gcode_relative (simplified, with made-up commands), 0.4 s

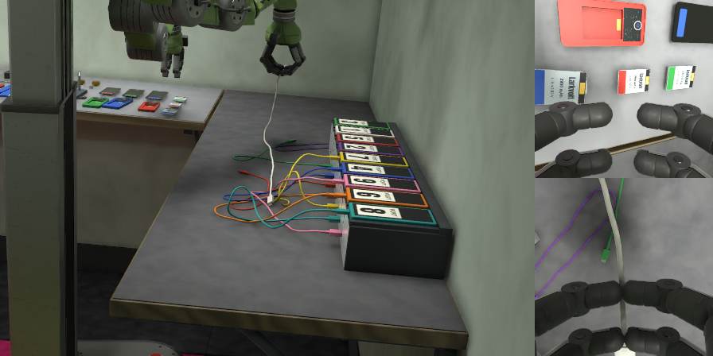R 457 342 199, 8 18 -98, -91 42 0, 0, tips 18 -8 131, 18 6 131, -18 8 130, -18 -8 131. L 162 664 127, 7 40 -91, 14 90 41, 15, tips 19 16 130, 18 -16 130, -18 -16 130, -18 15 130. Base. Camera 162 -1536 523, 14 94 -31, 99 -12 8

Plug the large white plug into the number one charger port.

T1 G91 G1 X-0.3 Y0.1 Z0.2
T2 G91 G1 X-0.4 Y-0.1 Z0.1 A0.0 B0.0 C0.0 S15.3
M100 (base) 2.1 14.6 0.0
